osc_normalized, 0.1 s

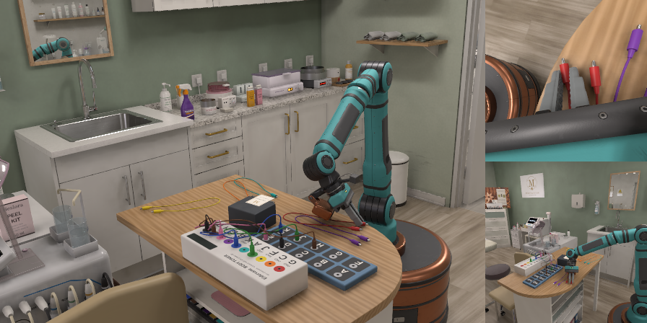R 577 237 18, -23 54 -81, 92 39 0, 12. Base. Camera 1858 1048 740, -65 -69 -32, -71 70 -6

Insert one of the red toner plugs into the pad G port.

[0.000, 0.000, 0.089, 0.000, 0.000, 0.000, 1.00, 0.000, 0.000, 0.000]
